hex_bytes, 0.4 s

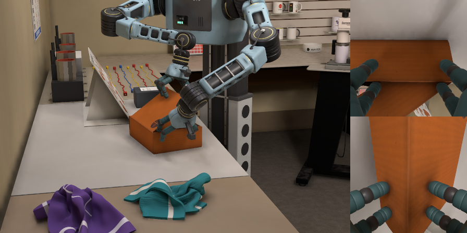R -23 436 1858, -25 96 -12, -87 -28 -40, 44, tips 19 -30 114, 19 30 114, -19 30 114, -19 -29 113. L -10 500 1659, -28 69 66, -92 0 -39, 81, tips 19 49 131, 19 -48 131, -19 -48 131, -19 49 131. Base. Camera 575, 0 26 97, 100 2 0

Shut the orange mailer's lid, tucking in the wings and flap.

7FD8278BC60C7F280F9C5800800800800800800800800800800800800800800800800800800474800800800800800800800800800800800800800800800
